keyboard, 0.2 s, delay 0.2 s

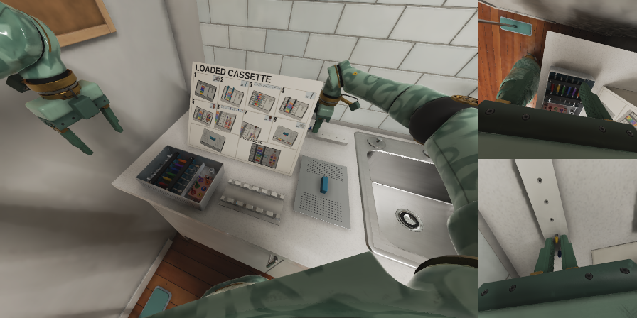R 321 427 524, 1 100 -1, -38 0 -93, 13. L -346 276 300, -1 100 -1, 37 1 93, 78. Base. Head -13 50. Camera 466, 0 77 64, 100 0 0

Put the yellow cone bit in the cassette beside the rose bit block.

-
